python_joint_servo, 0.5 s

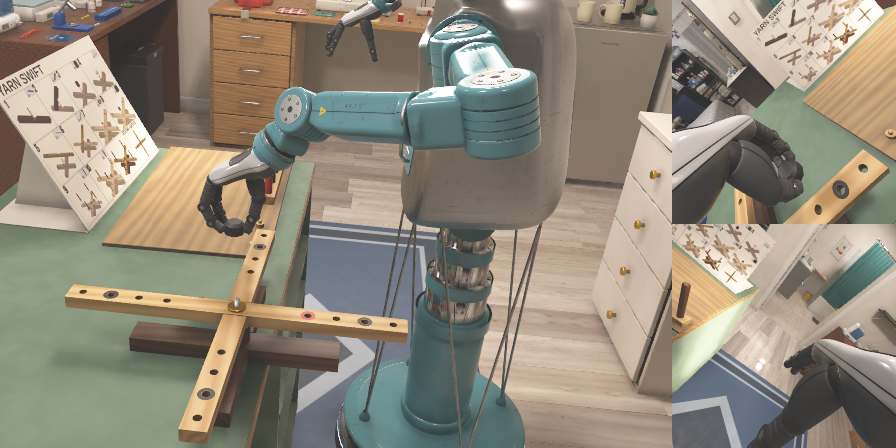R joints 46 124 -49 138 80 -34 37, 349 -419 1016, 0 0 -100, 100 0 0, 96, tips 15 -12 123, 21 106 124, 4 106 125. L joints 85 105 -92 132 57 -46 44, 378 430 933, 0 -1 -100, -100 -7 0, 24, tips 15 -27 125, 24 -65 125, 6 -66 125. Torso joints 287. Base. Camera 75 1348 1436, 14 -88 -46, -98 -19 8
right.servo_j([0.794, 2.162, -0.861, 2.413, 1.403, -0.588, 0.648])
right.gripper.move(0.096)
right.move_thumb(0.015, -0.012, 0.123)
right.move_index(0.021, 0.106, 0.124)
right.move_middle(0.004, 0.106, 0.125)
left.servo_j([1.485, 1.838, -1.612, 2.302, 1.002, -0.809, 0.770])
left.gripper.move(0.024)
left.move_thumb(0.015, -0.027, 0.125)
left.move_index(0.024, -0.065, 0.125)
left.move_middle(0.006, -0.066, 0.125)
torso.move(0.287)
base.move(0.000, 0.000, 0.000)

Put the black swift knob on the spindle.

right.servo_j([0.794, 2.164, -0.859, 2.413, 1.405, -0.589, 0.648])
left.servo_j([1.492, 2.034, -1.627, 2.007, 1.552, -0.651, 0.017])
left.gripper.move(0.009)
left.move_thumb(0.017, -0.043, 0.120)
left.move_index(0.023, -0.056, 0.123)
left.move_middle(0.006, -0.059, 0.122)
